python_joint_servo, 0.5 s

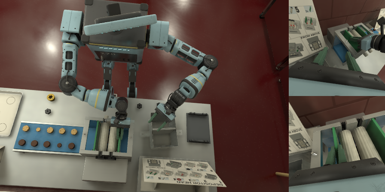R joints 101 1 -96 83 -149 80 91, 599 70 233, 76 0 -65, 0 -100 0, 10. L joints 81 72 -60 118 -99 40 2, 537 264 328, 61 -54 -57, -66 -75 0, 58. Torso joints 456. Base. Camera 887 139 1506, -41 4 -91, -6 100 7
right.servo_j([1.756, 0.019, -1.681, 1.453, -2.609, 1.398, 1.594])
right.gripper.move(0.010)
left.servo_j([1.407, 1.264, -1.047, 2.051, -1.720, 0.702, 0.032])
left.gripper.move(0.058)
torso.move(0.456)
base.move(0.000, 0.000, 0.000)

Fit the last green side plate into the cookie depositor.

right.servo_j([1.744, 0.016, -1.689, 1.441, -2.621, 1.393, 1.605])
right.gripper.move(0.000)
left.servo_j([1.407, 1.263, -1.046, 2.050, -1.719, 0.702, 0.032])
